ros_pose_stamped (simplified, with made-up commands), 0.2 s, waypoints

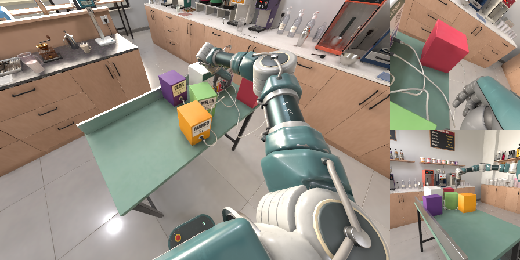R 659 -427 242, 0 0 -100, -12 -99 0, 23, tips 15 20 124, 15 74 126, 6 43 74, -10 40 66, -22 39 59. Base. Camera 122 -35 691, 56 -24 -80, -40 -92 0
pose: {position: {x: 0.6589, y: -0.4269, z: 0.2425}, orientation: {x: -0.998, y: 0.062, z: -0.002, w: 0.002}}
gripper: {position: 0.0235}
thumb: {thumb_x: 0.0145, thumb_y: 0.0202, thumb_z: 0.1245}
index: {index_x: 0.0148, index_y: 0.0742, index_z: 0.1257}
middle: {middle_x: 0.0061, middle_y: 0.0432, middle_z: 0.0738}
ring: {ring_x: -0.0099, ring_y: 0.0399, ring_z: 0.0659}
little: {little_x: -0.0215, little_y: 0.0390, little_z: 0.0592}
base: {forward: 0.0000, left: 0.0000, turn_left: 0.000}

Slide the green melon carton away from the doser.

pose: {position: {x: 0.6568, y: -0.4274, z: 0.2432}, orientation: {x: -0.998, y: 0.062, z: -0.003, w: 0.002}}
gripper: {position: 0.0234}
thumb: {thumb_x: 0.0142, thumb_y: 0.0199, thumb_z: 0.1245}
index: {index_x: 0.0143, index_y: 0.0741, index_z: 0.1252}
middle: {middle_x: 0.0060, middle_y: 0.0433, middle_z: 0.0741}
ring: {ring_x: -0.0100, ring_y: 0.0398, ring_z: 0.0658}
little: {little_x: -0.0211, little_y: 0.0389, little_z: 0.0584}
base: {forward: 0.0160, left: 0.0027, turn_left: 0.023}
